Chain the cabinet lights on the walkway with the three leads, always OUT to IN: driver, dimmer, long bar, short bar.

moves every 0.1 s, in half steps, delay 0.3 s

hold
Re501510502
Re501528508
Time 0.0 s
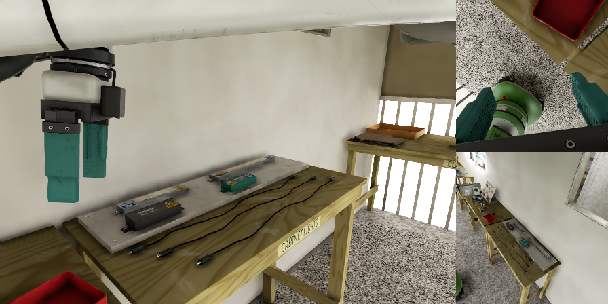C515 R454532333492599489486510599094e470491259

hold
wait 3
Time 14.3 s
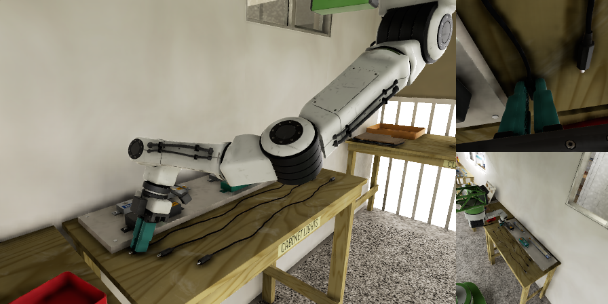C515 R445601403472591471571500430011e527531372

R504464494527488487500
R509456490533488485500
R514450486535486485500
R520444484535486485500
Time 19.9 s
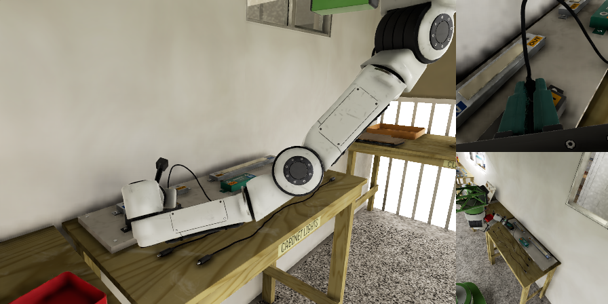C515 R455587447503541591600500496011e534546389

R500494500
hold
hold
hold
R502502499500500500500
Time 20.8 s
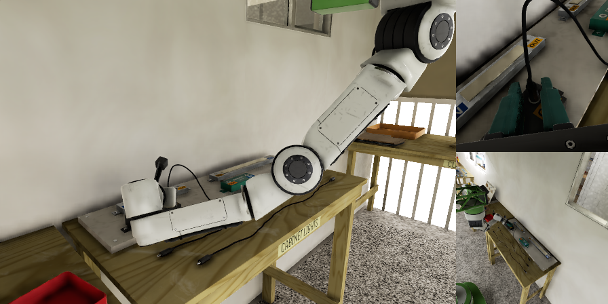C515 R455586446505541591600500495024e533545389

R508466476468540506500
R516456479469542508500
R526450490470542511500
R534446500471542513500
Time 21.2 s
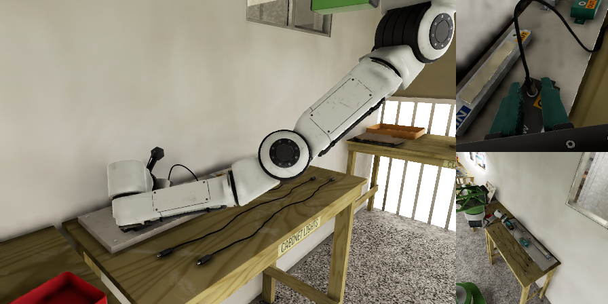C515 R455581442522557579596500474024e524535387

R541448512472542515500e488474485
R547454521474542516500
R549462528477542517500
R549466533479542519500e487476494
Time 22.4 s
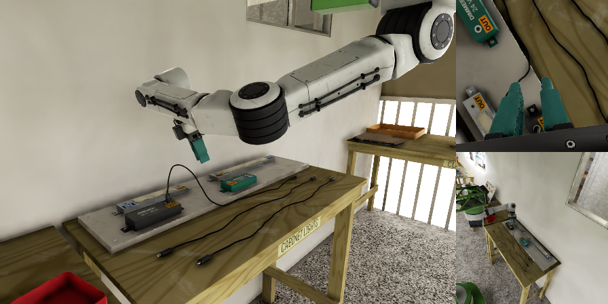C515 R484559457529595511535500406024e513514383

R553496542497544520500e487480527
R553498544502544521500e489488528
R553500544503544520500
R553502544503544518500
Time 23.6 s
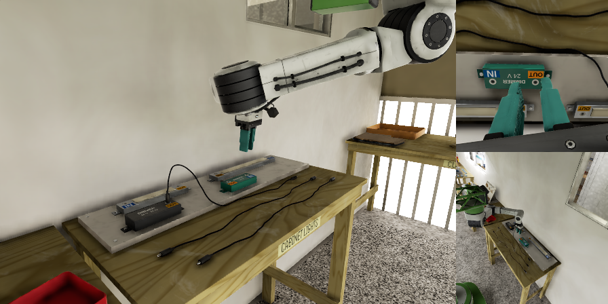C515 R519560487489599508437500422024e506505401

R551514543509546507500
R551516543511546506500
R551518543510546505500
R551518543510546503500
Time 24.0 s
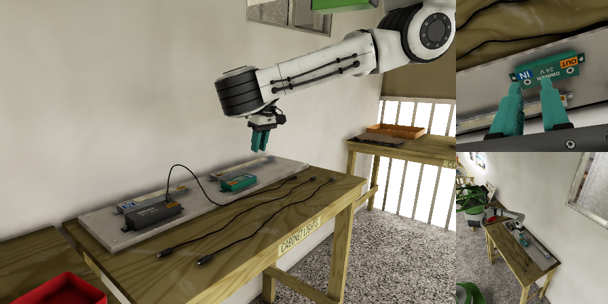C515 R528563495488598518417500444024e507508407

R549520543510548503500
R548522542510548503500e504508526
R548524542509548501500e504506528
R548524542508548499500e505508530
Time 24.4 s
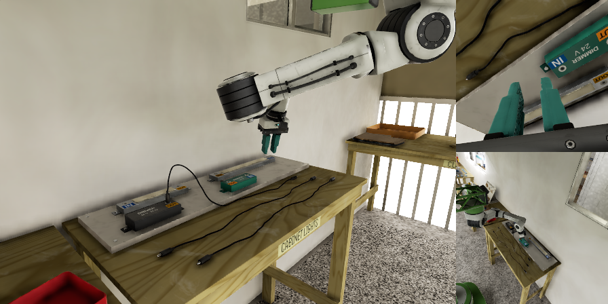C515 R539567504493596528403500477024e508511413

R547526540508546499500
R545528540506546500500
R545532539504548499500
R544536537504550499500
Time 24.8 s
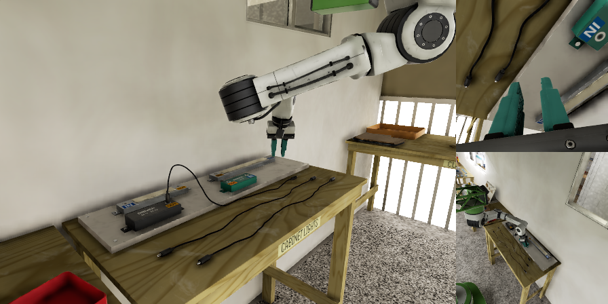C515 R550574514505593535401499516024e509513419

R538534532506548498500
R532534528504548499500
R525532520502548499500
R519528516502544499500e511506530
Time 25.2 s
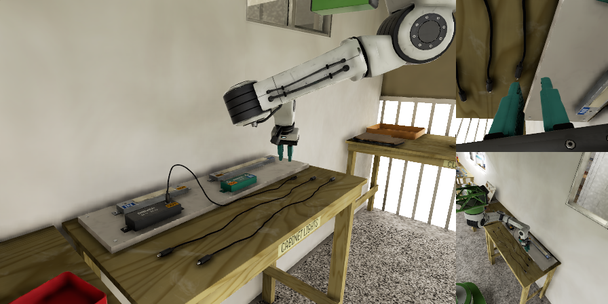C515 R559581522519592533413500550024e512516428

R512520510502534499500e509502522
R507514506500522500500
R503508503500510500500
hold
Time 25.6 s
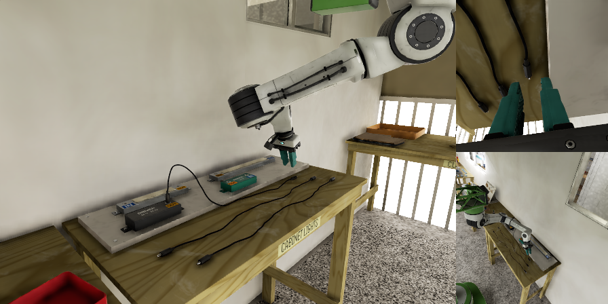C515 R562586525527592528430499571024e514518434

hold
hold
R504510499
R509522501
R515536505500502500500
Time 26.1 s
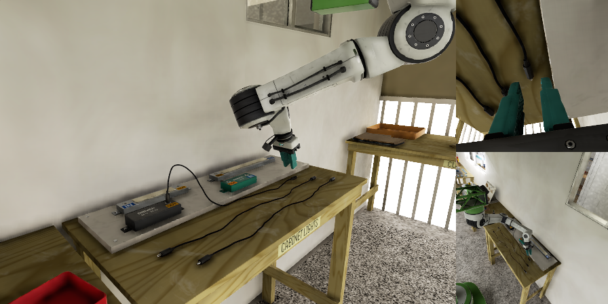C515 R563587526529592527433499574024e515519435

R516546507
R516546507
R512536508
R509526507
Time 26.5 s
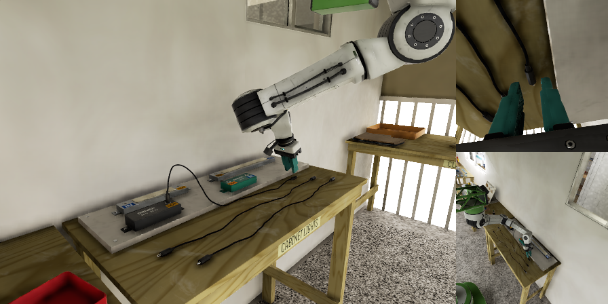C515 R565595526529592526434500575024e517523436

R506518504500502500500
hold
hold
hold
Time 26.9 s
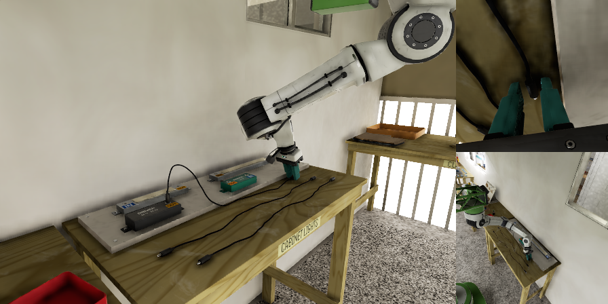C515 R567601528529592526434500575024e520526438

R500500500500500500476
hold
hold
hold
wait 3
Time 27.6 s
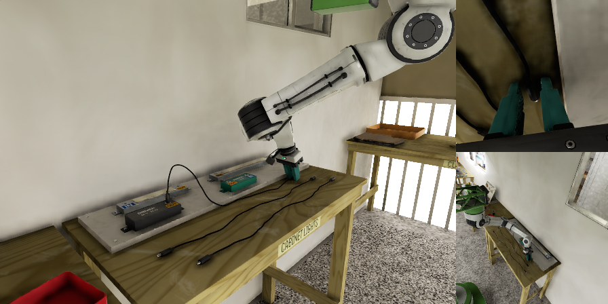C515 R567601528529592526434500575020e520527438

hold
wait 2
R500492500497498503500e494484513
R501482497493498509500
R507470495485500516500
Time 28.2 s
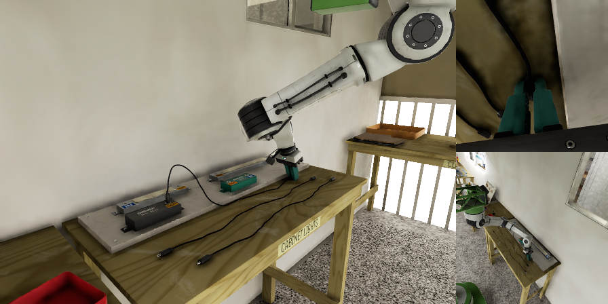C515 R567601528529592526434500575012e520527438

R510462492481502522500
R514454486478502526500
R517448476477500528500
R518442468477500528500
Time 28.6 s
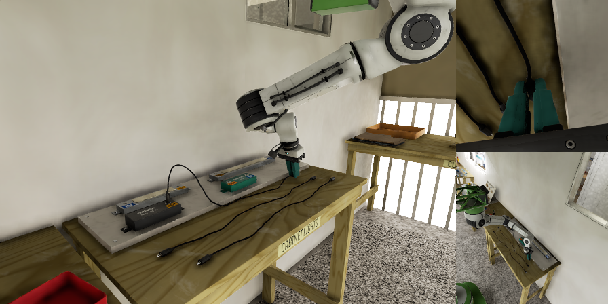C515 R568596527519597517434500575012e519518447

R513442461475500529500e513438557
R501444457475500529500e513438551
R487448456475500529500e511444541
R472456459474500527500e510452531
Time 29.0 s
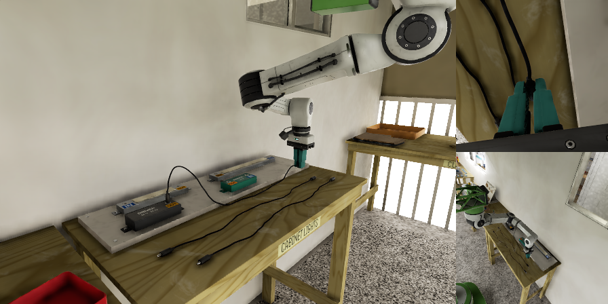C515 R571584521499600500434499575012e521506459

R457464467474500527500
R447474473477500528500
R444480477477500528500
R442486482477500528500
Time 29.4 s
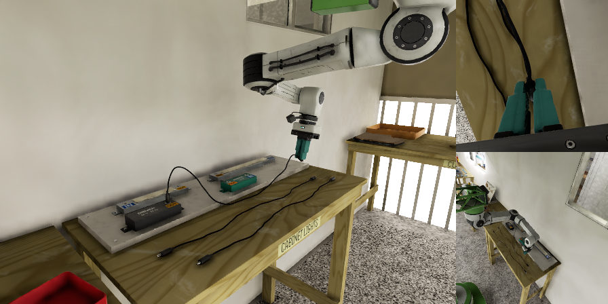C515 R566574512478596482435499576012e523495466

R439490487475500529500
R439494491475502529500e528474534
R440498493477502528500e531472535
R438502496477500528500e532484533
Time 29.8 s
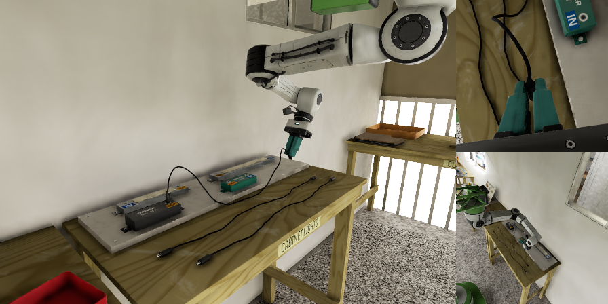C515 R553571508459585466435499576012e526491471

R438508496477500528500
R445508497477500528500
R452510499477500528500
R462512502478502528500
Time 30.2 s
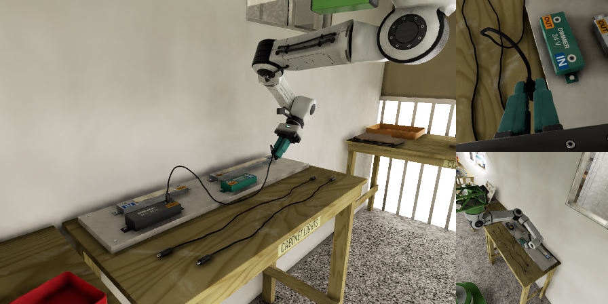C515 R540572507443567452435500576012e533488478

R471512503480502525500
R481508501484500519500
R485504501490500512500
hold
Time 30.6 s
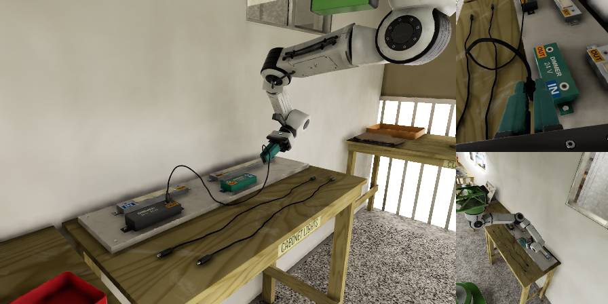C515 R532574507432546443435500576012e542495484

hold
R499500498
hold
R500500500
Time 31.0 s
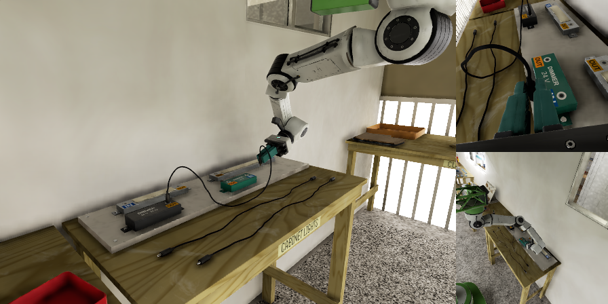C515 R530575507430539441435500576012e545497485

hold
R494502502
R482504505
R467508508
R452512514e505508502
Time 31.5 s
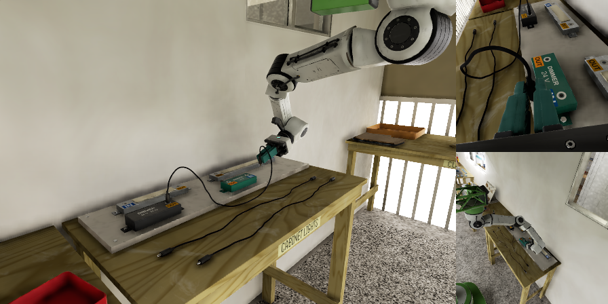C515 R529575507430540441435500576012e545498485

R450520515
R463530510500502500500
R478534504
R491526504
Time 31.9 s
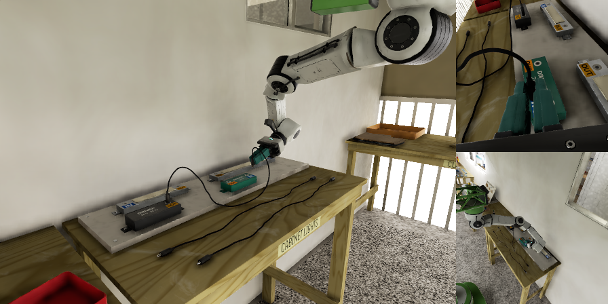C515 R520578510430539440435500576012e545500485

R499520503
R502516499
R501514497
R502514499
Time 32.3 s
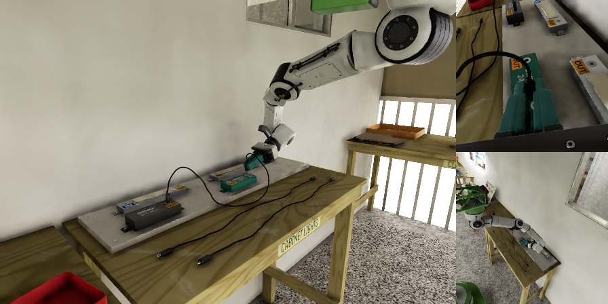C515 R517584510430539441436500577012e548505485

R502514499501500497500
R501520497502500495500
R502524495
R504526494502500493500
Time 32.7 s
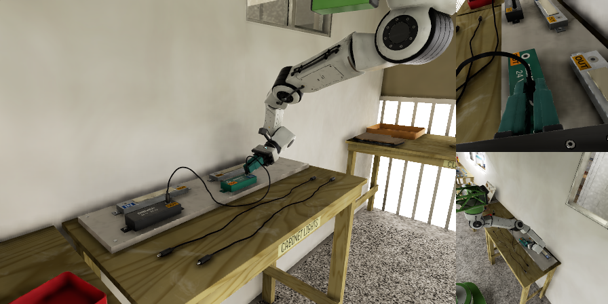C515 R517586510429539441436500577012e549507485

R504528494
hold
hold
hold
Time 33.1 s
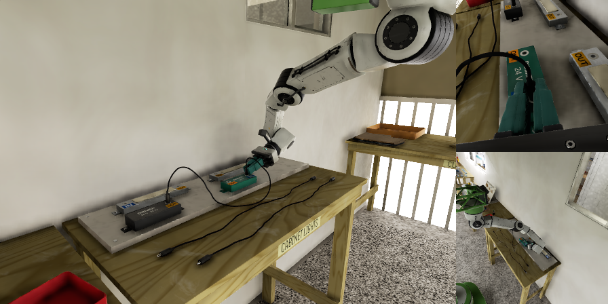C515 R517588510430540441436500577012e550508485

hold
hold
R502514495502500495500
R501508497500500496500
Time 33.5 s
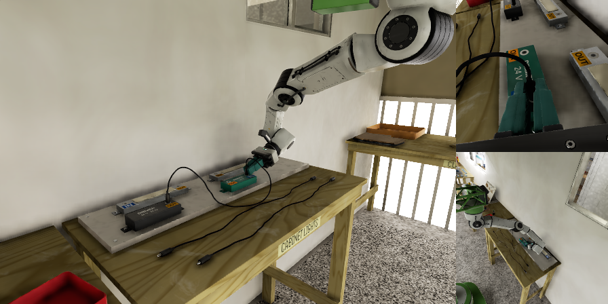C515 R517588510429539441436499577012e550509485

R499502498501500497500
R500498500500500500500
R500496500
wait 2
R500498500500500500513
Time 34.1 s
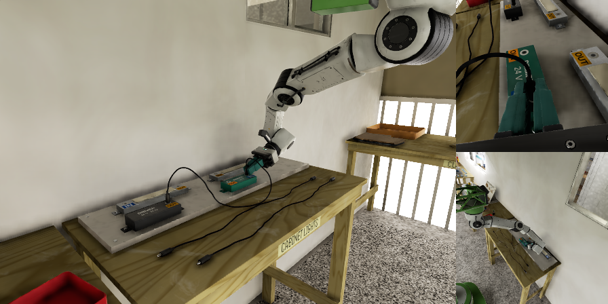C515 R517588510430539441436500577012e550509485

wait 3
R500500500
hold
R505496502503494497500
R511490506507488491500
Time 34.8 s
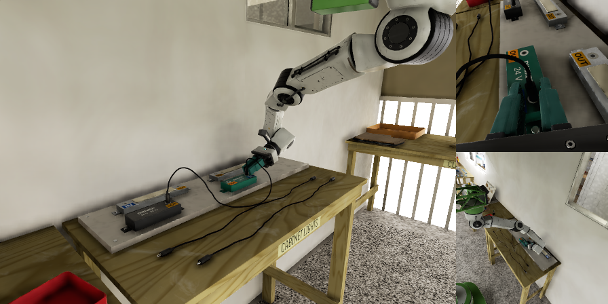C515 R517588511430539441436500577025e550508485

R515482511517478483500
R520474512524470478500
R520458507527464477500e449450483
R517448500530460478500
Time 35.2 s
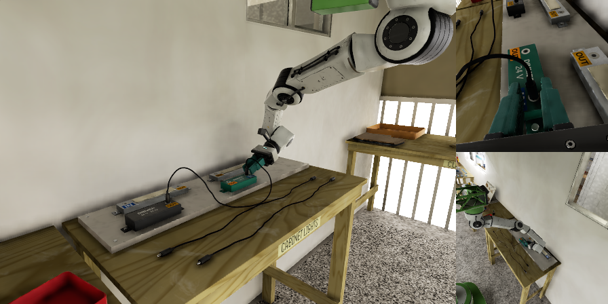C515 R519586512435545439431500573025e548506485

R508440486531460480500
R497438471531460482500
R488442457531460486500
R481450450532460488500
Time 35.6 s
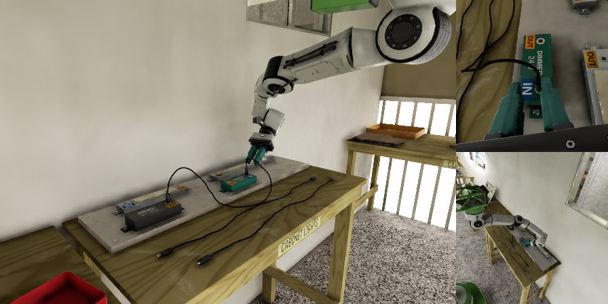C515 R523577513461567437414499552025e534495477

R476460443531460490500
R473466440531458492500e429472382
R472474438530458495500
R471478436529458497500
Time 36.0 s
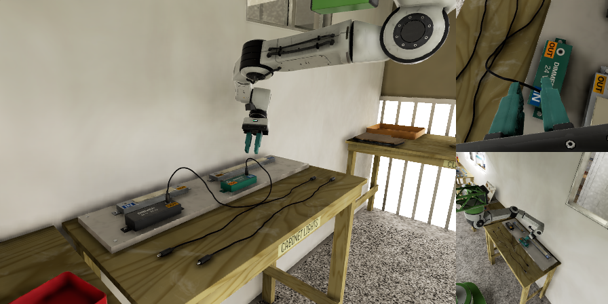C515 R520566504486584447403499525025e514486455

R469482437528460500500
R469486435527460503500
R469490435525458503500e484496373
R467494436526458505500e494508372
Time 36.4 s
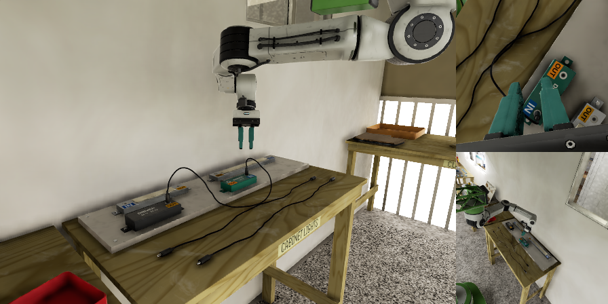C515 R514560490501594466400499494025e504483428

R467498438524460508500e505538374
R467500436521460509500e516560380
R467502436519458510500
R467504436517458511500
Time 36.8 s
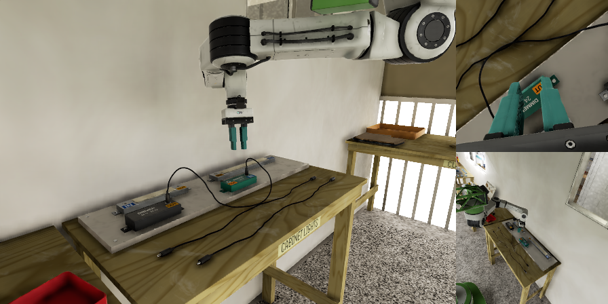C515 R507558477505599486407500464025e502486401

R467506436516458513500
R466508438516458513500
R466510438514458514500e535510422
R467512438511456513500e535506429
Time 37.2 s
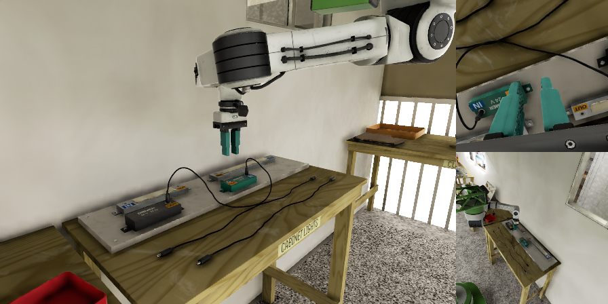C515 R500559463499600501422500437025e508493378

R467512438509456514500
R467514438508458514500
R466516438505458513500
R466518440504456511500
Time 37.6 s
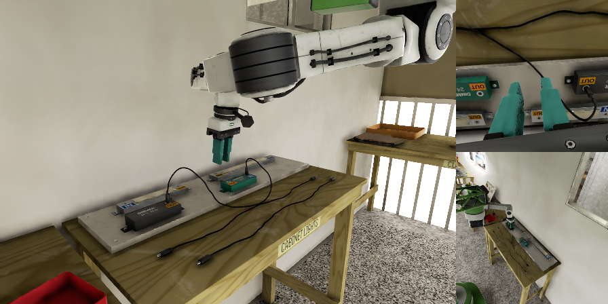C515 R493561449488599508446500416025e516496362

R466522440502456512500
R468524439501456513500e525510471
R467524442500456511500
R467526442500456511500
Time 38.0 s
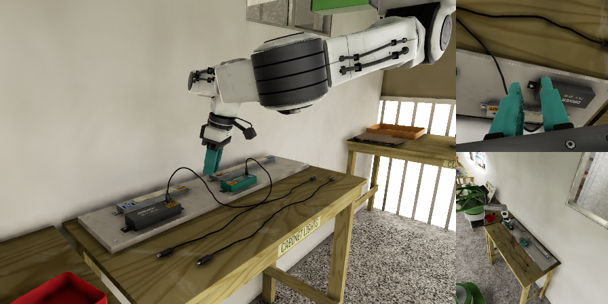C515 R485565436476597506476500403025e524500353

R468528444499456509500
R468530444499454509500
R468534446498454507500
R469538448498454505500e506522504
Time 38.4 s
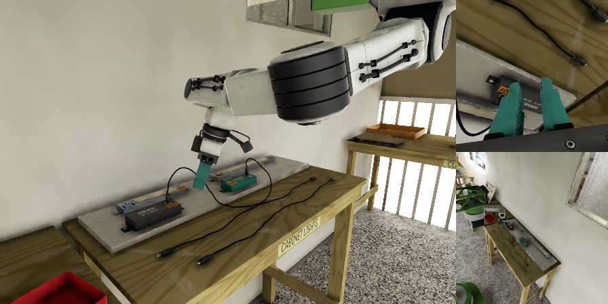C515 R478571423467595497509500400025e528503349

R473538452498454505500e502522510
R476538460497456503500e498526516
R480536469499456503500e495528521
R483530479499458503500
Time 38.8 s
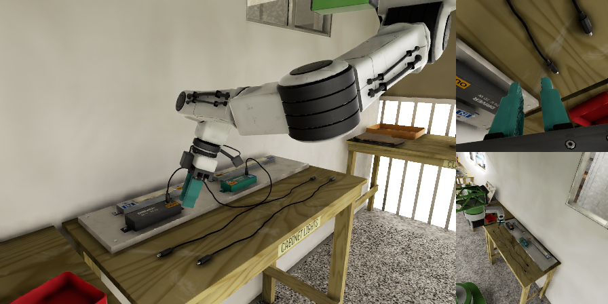C515 R472578412466593484542500409025e530509349

R491522488498470501500
R495516491500482500500
R499508496500490500500
hold
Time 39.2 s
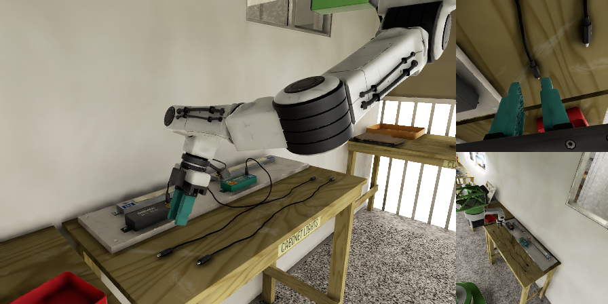C515 R468586406472592474568500427025e529514354

hold
R500500500
hold
R497510497
